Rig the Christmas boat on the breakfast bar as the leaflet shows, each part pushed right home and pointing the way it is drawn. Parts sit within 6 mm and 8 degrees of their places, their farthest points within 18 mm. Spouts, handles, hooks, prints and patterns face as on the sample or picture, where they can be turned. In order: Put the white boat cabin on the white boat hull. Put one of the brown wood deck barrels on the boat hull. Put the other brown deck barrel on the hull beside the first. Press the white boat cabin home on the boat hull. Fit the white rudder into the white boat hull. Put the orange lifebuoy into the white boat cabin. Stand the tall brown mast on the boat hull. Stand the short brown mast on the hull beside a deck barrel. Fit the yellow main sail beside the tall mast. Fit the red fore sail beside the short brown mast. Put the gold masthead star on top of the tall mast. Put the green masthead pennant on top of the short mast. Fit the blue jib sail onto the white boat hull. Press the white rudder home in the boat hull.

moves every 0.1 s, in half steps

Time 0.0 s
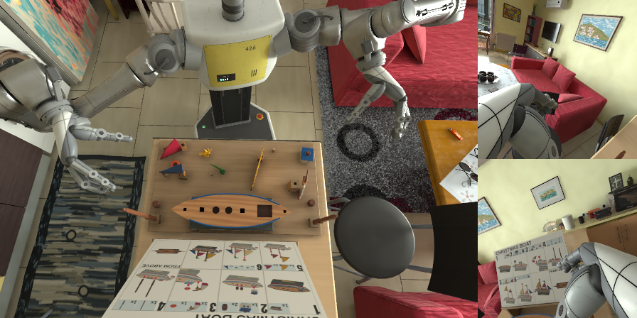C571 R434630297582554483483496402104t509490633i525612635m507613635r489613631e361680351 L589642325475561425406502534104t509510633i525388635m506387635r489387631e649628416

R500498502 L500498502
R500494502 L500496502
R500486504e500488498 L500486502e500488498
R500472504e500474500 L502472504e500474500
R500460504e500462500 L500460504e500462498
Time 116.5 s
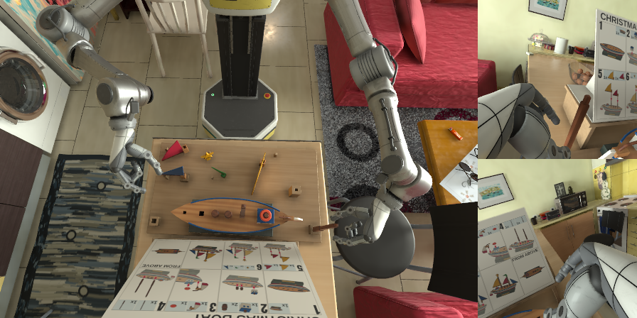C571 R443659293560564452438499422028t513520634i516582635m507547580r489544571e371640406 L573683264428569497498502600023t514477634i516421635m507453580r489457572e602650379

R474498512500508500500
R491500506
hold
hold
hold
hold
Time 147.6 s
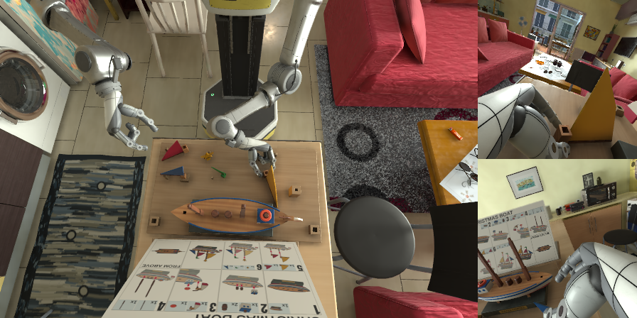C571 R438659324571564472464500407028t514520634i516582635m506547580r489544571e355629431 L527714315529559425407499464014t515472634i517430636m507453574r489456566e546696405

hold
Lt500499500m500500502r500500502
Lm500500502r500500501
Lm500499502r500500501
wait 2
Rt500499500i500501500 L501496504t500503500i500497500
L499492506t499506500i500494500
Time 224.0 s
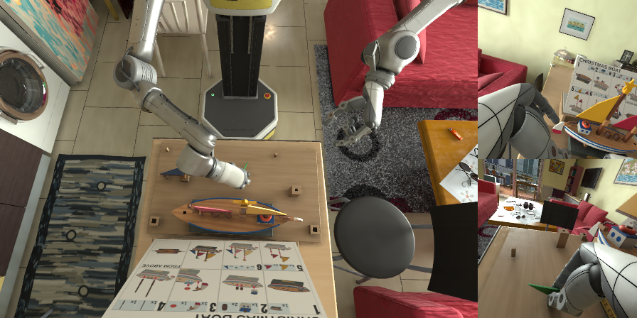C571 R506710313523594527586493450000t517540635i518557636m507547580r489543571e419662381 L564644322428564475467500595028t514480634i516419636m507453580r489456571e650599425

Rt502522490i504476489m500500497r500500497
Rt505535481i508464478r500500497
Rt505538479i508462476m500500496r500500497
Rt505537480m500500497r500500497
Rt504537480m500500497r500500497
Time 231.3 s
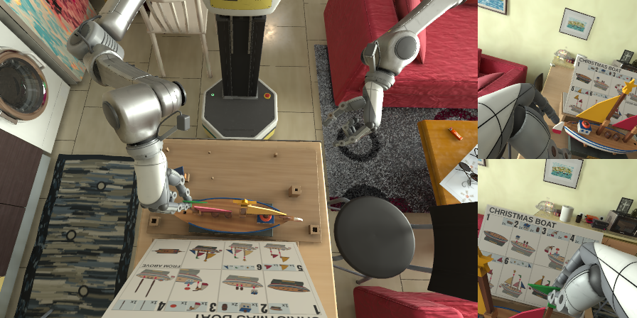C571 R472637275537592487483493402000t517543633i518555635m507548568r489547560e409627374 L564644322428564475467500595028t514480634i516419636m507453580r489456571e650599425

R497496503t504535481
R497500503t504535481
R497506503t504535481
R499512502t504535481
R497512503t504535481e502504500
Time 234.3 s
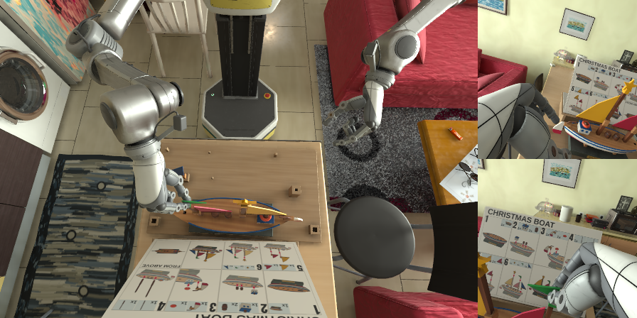C571 R472638275539591487483493402000t517543633i518555635m507548568r489547560e408627375 L564644322428564475467500595028t514480634i516419636m507453580r489456571e650599425

R499498502500500500500t504535482
R499494502t504535482
R499494502t504535481
R499494502501498498500t504535481
R499496502t505535481
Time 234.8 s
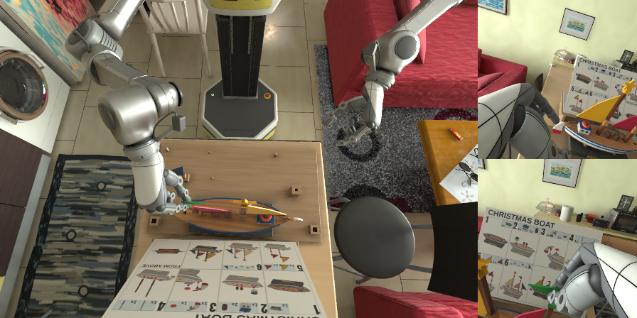C571 R472637274540591488483494402000t517543633i518555635m507548568r489547560e408627375 L564644322428564475467500595028t514480634i516419636m507453580r489456571e650599425

R498500500t505535481
R498506500t505535481
R499512502t505535481
R499512504t505535482
R499510504t505535482
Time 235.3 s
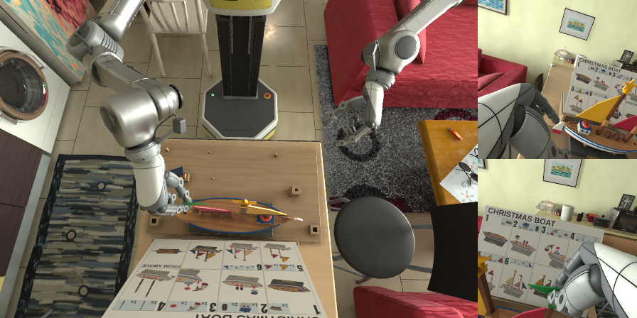C571 R472639274540591487483494402000t517543633i518555635m507548568r489547560e408628375 L564644322428564475467500595028t514480634i516419636m507453580r489456571e650599425

Rt505535482
Rt505535482
Rt505535482
Rt505535482
Rt505535482
Rt505535482
R499500502t505535482
Rt505535482
Rt505535482
Rt505535482
Rt505535482
Rt505535482
R499502504t505535482
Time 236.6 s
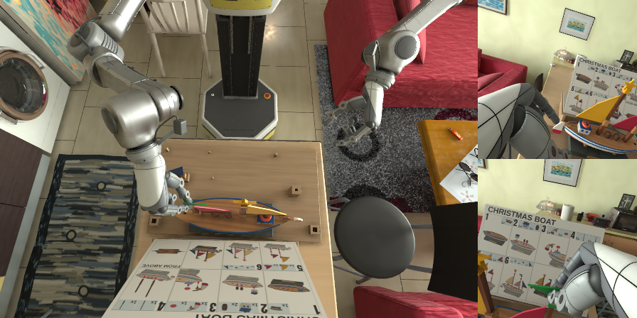C571 R472640274540591488483494402000t517543633i518555635m507548568r489547560e408628375 L564644322428564475467500595028t514480634i516419636m507453580r489456571e650599425

R499506502t505535482
R497510503t505535482i509461474
R499514502t505535482
R496518501t505535482
R496520499t505535482
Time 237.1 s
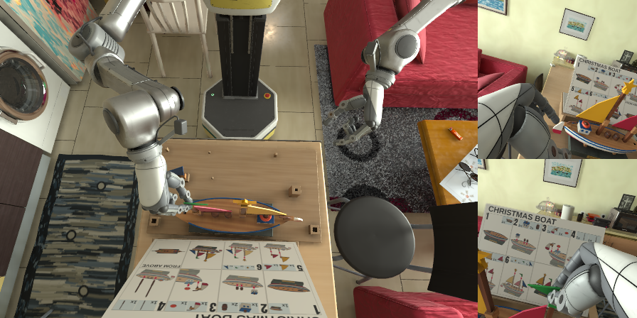C571 R472641274540591487483493402000t517543633i518555635m507548568r489547560e408629375 L564644322428564475467500595028t514480634i516419636m507453580r489456571e650599425

R498522499t504535482
R498522499t505537480i509462476
Rt505536480
Rt505536480
Rt505536480
R499518502t505536480
R501512506t505536480
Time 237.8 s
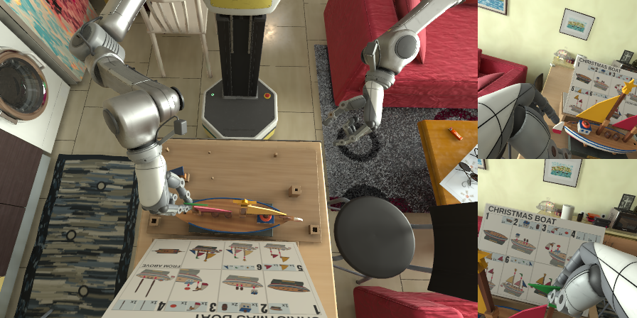C571 R472641274540591487483493402000t518544633i518556635m507548568r489547560e408630375 L564644322428564475467500595028t514480634i516419636m507453580r489456571e650599425

R504506507t505536480
R506500509t505536480
R506498509t505536480
R502498508t505536480
Rt505536480
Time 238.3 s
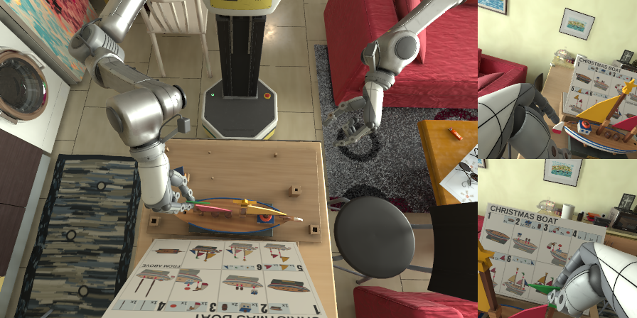C571 R473641275540591487483494402000t517543633i518555635m507548568r489547560e408630375 L564644322428564475467500595028t514480634i516419636m507453580r489456571e650599425

Rt505536480
R499498504t505536480
Rt502519492i504479490
Rt500501500i500499500
Rt500499500i500501500
hold
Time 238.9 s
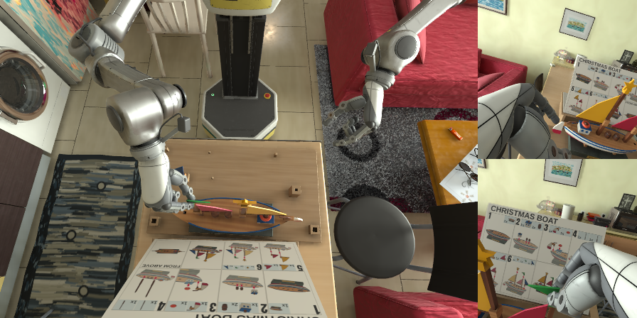C571 R474641276540591488483494402000t517541634i518557636m507548568r489547560e408630375 L564644322428564475467500595028t514480634i516419636m507453580r489456571e650599425

Rt500500499i500500499
Ri500501499
Rt499496500i499505500m500500501
Rt498491501i498512500m500501504r500498505
Rt498487501i499513500m500500505r500497507
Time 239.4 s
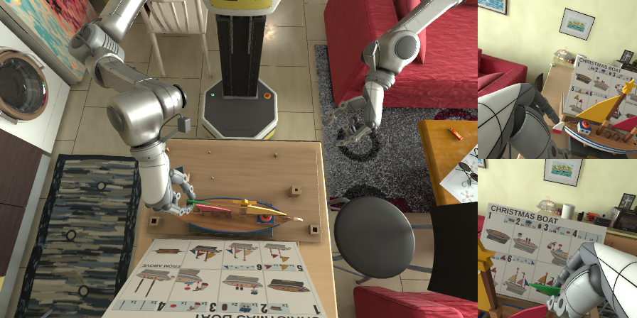C571 R474641276540591488483494402007t516534634i517566635m507549571r489545563e408630375 L564644322428564475467500595028t514480634i516419636m507453580r489456571e650599425

Rt498488500i499512500m500499505r500497507
Rt499494500m500497506r500499506
Rm500498505
Rm500499504
Rr500500501
Rm500501502
hold
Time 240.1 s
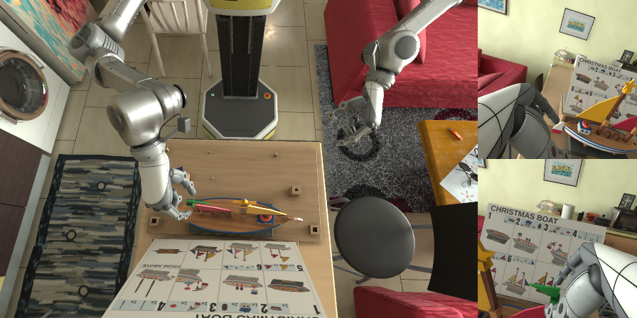C571 R474641276540591488483494402019t515526634i516575635m507547580r489543571e408630375 L564644322428564475467500595028t514480634i516419636m507453580r489456571e650599425

hold
R497494503
R493482504
R489468507
R481462515500500498500
R469466526501500494500
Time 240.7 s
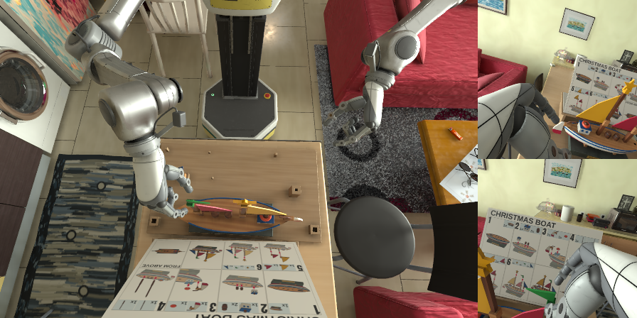C571 R472635277540591487483494402019t515526634i516575635m507547580r489543571e406627376 L564644322428564475467500595028t514480634i516419636m507453580r489456571e650599425

R455486544500500490500
R443514561499500488500e425530545
R439544571501500485500
R441564572501498485500
R448580566501498485500
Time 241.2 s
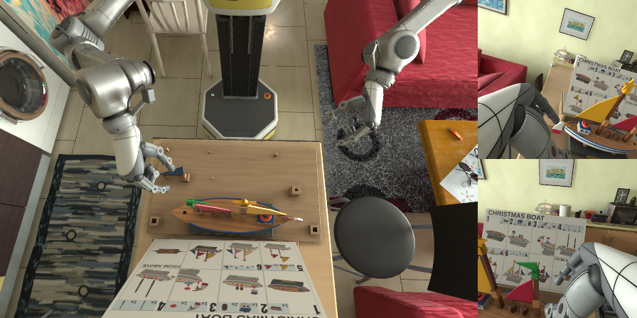C571 R460639290549586486482495402019t515526634i516575635m507547580r489543571e387636389 L563644322428564475468500595028t514480634i516419636m507453580r489456571e650599425

R453588561501498485500
R458596558500498484500
R463598552500500484500
R468600547501500485500
R473598542499498488500e477558565
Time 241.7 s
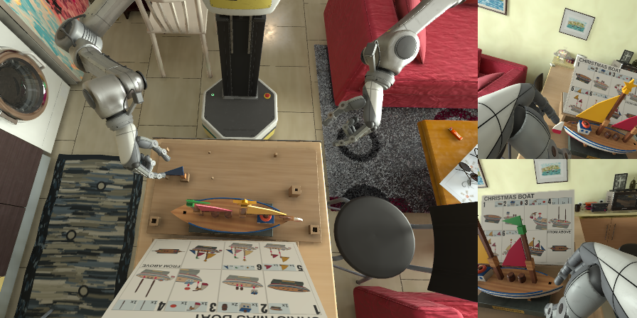C571 R449666305561578486482496402019t515526634i516575635m507547580r489543571e374655409 L563644322428564475467500595028t514480634i516419636m507453580r489456571e650599425

R482590535499498488500e485548555
R490572525500500490500
R498552515500500492500
R502530508
R503514503
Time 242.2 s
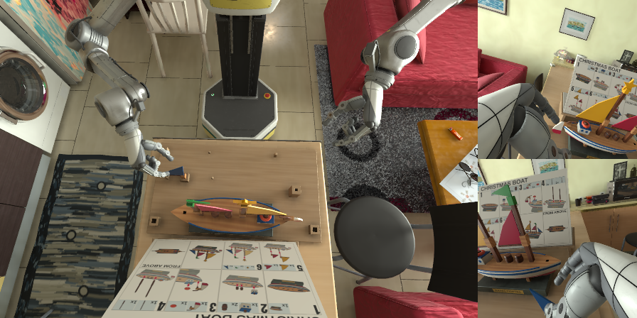C571 R446683311567573486483497402019t515526634i516575635m507547580r489543571e372665419 L563644322428564475467500595028t514480634i516419636m507453580r489456571e650599425

hold
R499500502
hold
hold
R504504501t500503500i500497500
R508514500t501504500i500496500
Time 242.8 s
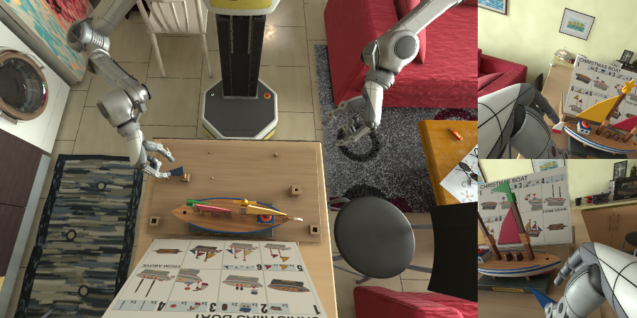C571 R447685311567573486483497402017t515527634i516574635m507547580r489543571e373666419 L563644322428564475467500595028t514480634i516419636m507453580r489456571e650599425

R515522501498502500500t501504500i500495500
R516528500t500504500i500495500
R516528500i500495500
R514524499t500503500i500495500
R510516500t501503500i501495500
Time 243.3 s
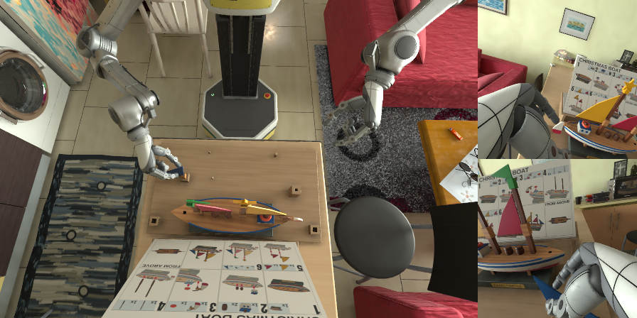C571 R451692310567573485482497402008t516533634i517566636m507547580r489543571e377671419 L563644322428564475467500595028t514480634i516419636m507453580r489456571e650599425

R506510501t501503500i501495500
Rt501504500i501495500
R500500502i500495500
Rt500503500i500495500
Rt500503500i500495500
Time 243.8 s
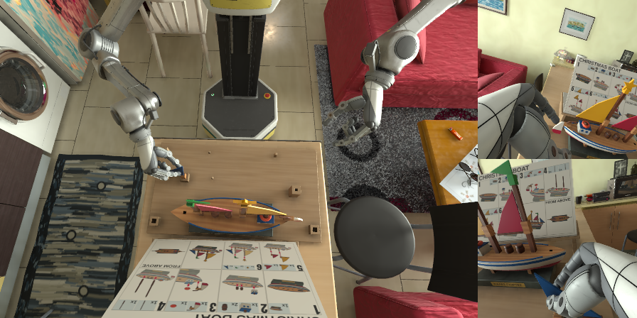C571 R452693310567573485482497402000t516538634i518558636m507547580r489543571e378673419 L563644322428564475467500595028t514480634i516419636m507453580r489456571e650599425

Rt501504501i501496500
hold
hold
Rt502515494i503483493m500500499r500500499
Rt504529486i506469484m500500496r500500497
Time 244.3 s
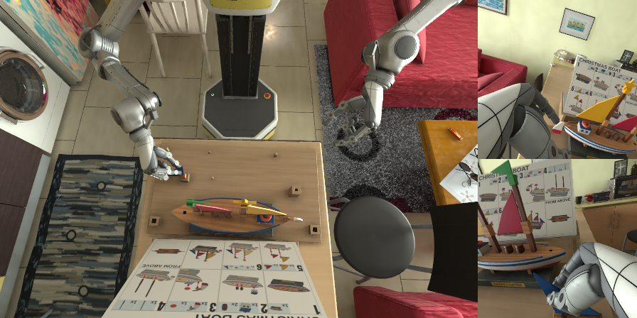C571 R452693310567573485482497402000t517541634i520555636m507547579r489543571e378673419 L563644322428564475467500595028t514480634i516419636m507453580r489456571e650599425

Rt505539477i507459474
Rt505538478i506461475m500500497r500500497
Rt505538479i508461475m500500497r500500497
Rt505537480m500500497r500500497
R500496502t505537480m500500497r500500497
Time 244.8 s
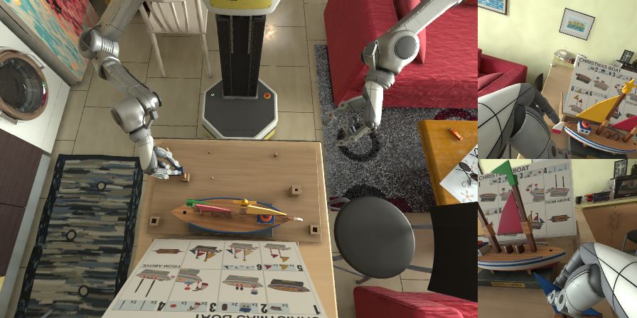C571 R452693310567573485482497402000t517542634i518554635m507547573r489544565e378673419 L563644322428564475467500595028t514480634i516419636m507453580r489456571e650599425

Rt505538479m500500497r500501497
Rt505538479m500500497r500501497
Rt505538479m500500497r500501497
Rt505538479m500501497r500501498
R499496502t505538479
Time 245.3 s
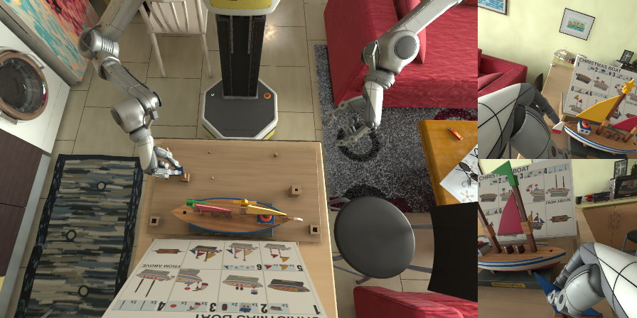C571 R452693310567573485482497402000t517542634i518554635m507548568r489545561e378673419 L563644322428564475467500595028t514480634i516419636m507453580r489456571e650599425

R499490502t505538479r499502499
R499480502t505538479
R500470502t505538479
R500464502t505538479
R500462500t505538479
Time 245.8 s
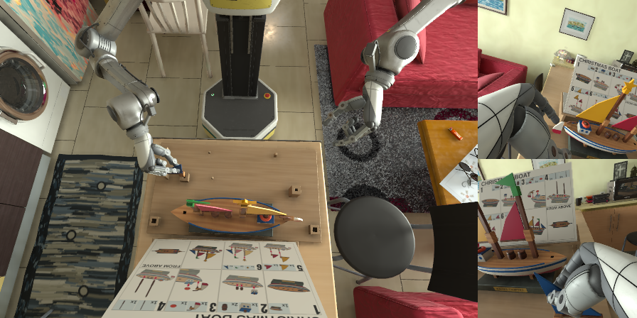C571 R452686310567573485482497402000t517542634i518554635m507548568r488547560e377670418 L563644322428564475467500595028t514480634i516419636m507453580r489456571e650599425

R501456494t505538479
R503450481t505538479
R509442461t505538479
R514438441t505538479
R516438424t505538479
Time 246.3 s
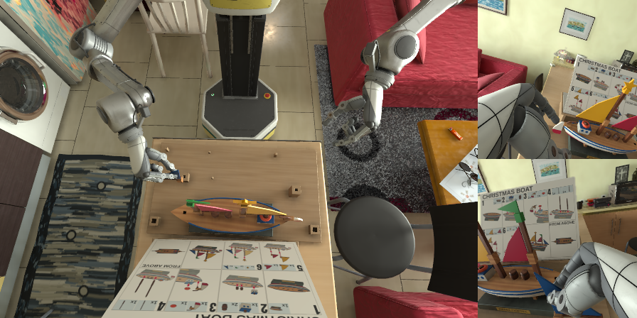C571 R454672299567573485482497402000t517542634i518554635m507548568r488547560e379662408 L563644322428564475467500595028t514480634i516419636m507453580r489456571e650599425

R518444415500500500500t505538479
R518452413500500500500t505538479e552454426
R517464420t505538479e554458433
R513482435t505538479
R509502454t505537479
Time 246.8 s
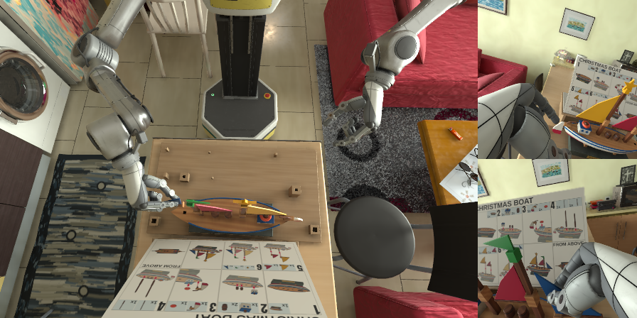C571 R459664278567573487483498402000t517542634i518554635m507548568r488547560e391652390 L564644322428564475467500595028t514480634i516419636m507453580r489456571e650599425

R504514476t505537479
R500514492t505537479
R498510500t505537480
Rt505537480
Rt505537480
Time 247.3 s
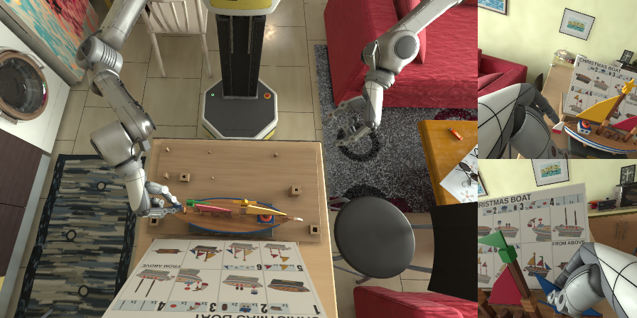C571 R459667276567573486482497402000t517542633i518554635m507548568r488547560e395652389 L563644322428564475467500595028t514480634i516419636m507453580r489456571e650599425

Rt505537480
Rt505537480
R499500502t505537480
R497502505498504499500t505537480
R497506505496506499500t505537480
R497510505496506499500t505537480
R499512504498504499500t505537480
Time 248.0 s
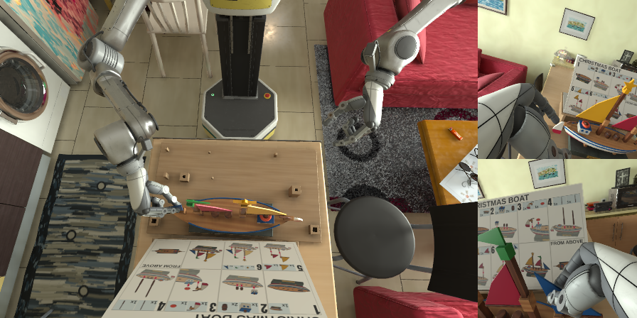C571 R459668276567572482479495402000t517542633i518554635m507548568r488547560e394655390 L563644322428564475467500595028t514480634i516419636m507453580r489456571e650599425

R499512502t505537480
R499512502t505537480
R499512502t505537480
R499510504t505537480
Rt505537480
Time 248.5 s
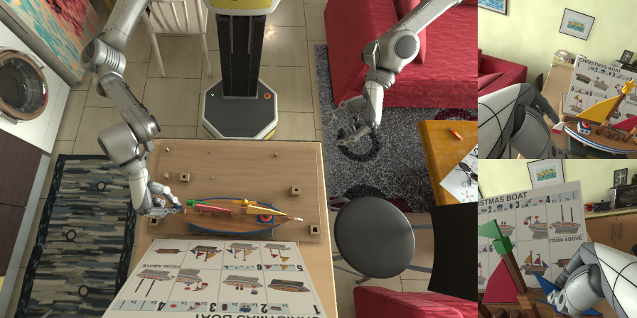C571 R459670276567572481478495403000t517542633i518554635m507548568r488547560e395657391 L564644322428564475467500595028t514480634i516419636m507453580r489456571e650599425

Rt505537480
Rt505537480
Rt505537480
R499506502t505537480
R499508502t505537480
R499514502t505537480
R499520502t505537480
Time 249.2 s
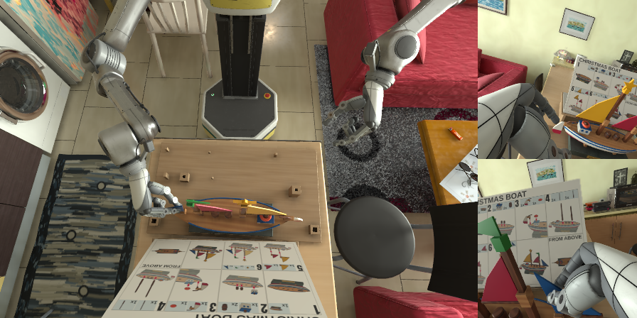C571 R459672276567572481478495403000t517542633i518554635m507548568r488547560e395657391 L564644322428564475467500595028t514480634i516419636m507453580r489456571e650599425

R500522500t505537480
R500522500t505537480 L498498500
R498520500t505537480
R499518502t505537480
R499514502t505537480
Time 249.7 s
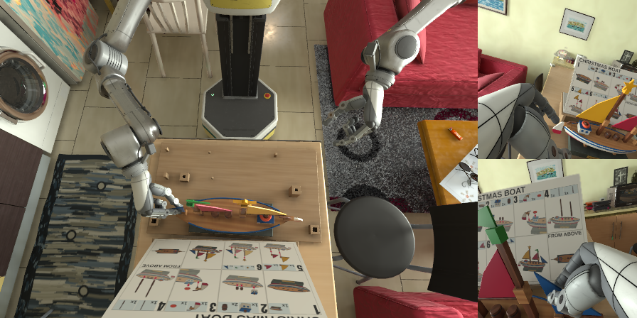C571 R459674276567571481478494403000t517542633i518554635m507548568r488547560e396659391 L564644322428564475467500595028t514480634i516419636m507453580r489456571e650599425

Rt505537480
Rt505537480
Rt505537480
Rt505537480
R499510502t502520492i504478490
R499506502t500499500i500499500
R499502502i500501500
R499498504
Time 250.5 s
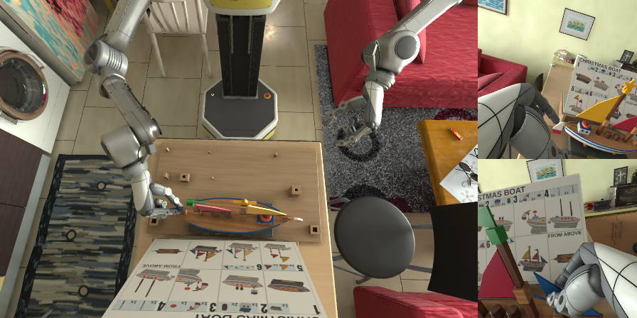C571 R459675276567572481478495403000t517540634i518555636m507548568r488547560e396659391 L564644322428564475467500595028t514480634i516419636m507453580r489456571e650599425

R499496504t500500499i500501500
Ri500502500
R497492505t500497500i499511501m500500501
R493486506t499493500i498518500m500499506r500498505
R485474508t498490500i498516498r500499505
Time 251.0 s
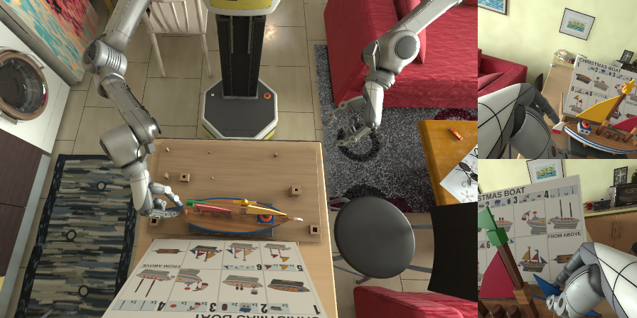C571 R458673276567572481478495403004t516536634i518564636m507548570r488546561e395658391 L564644322428564475467500595028t514480634i516419636m507453580r489456571e650599425

R480462509t498490501i498511499m500497505r501499506
R475452516t498490500i499508500m500498504r501499505
R472442528t498490500i500508500m500499504r500499505e467470510
R471432542t498489500i500509500r500499504e457468519
R471428557500500500500t498489500i500510500m499502503r500499502e453470526
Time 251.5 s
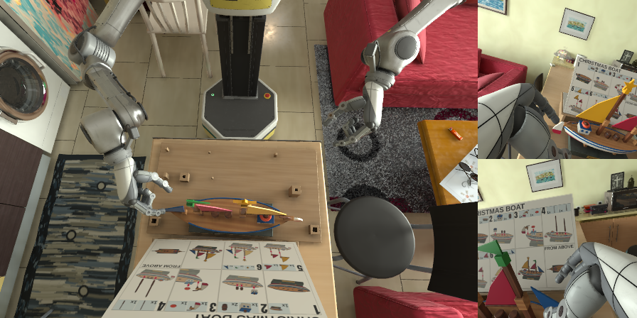C571 R452660282567572481478495403028t513519634i516581635m507545578r489544570e387652394 L563644322428564475467500595028t514480634i516419636m507453580r489456571e650599425

R473432564t499493500i500508500
R478440561t499497500
R485456547
R491472531t500501500
R496486517
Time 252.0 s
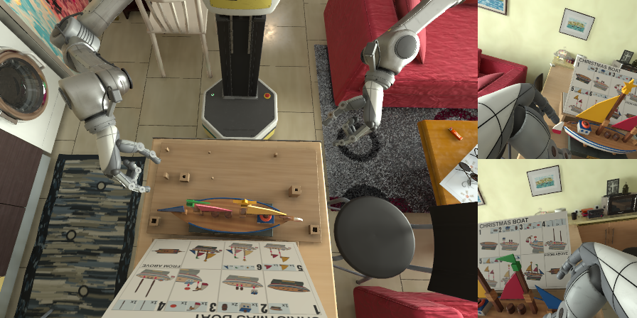C571 R447647295567572480478494403039t512512634i516589635m506547580r489544571e377647401 L563644322428564475467500595028t514480634i516419636m507453580r489456571e650599425

hold
hold
hold
R495498503500502498500t500499500i500498500 L497496495500502500500t500497500i500504500
R486504503501504496500t500503500i500495500 L494494483500506498500t501494500i500507500
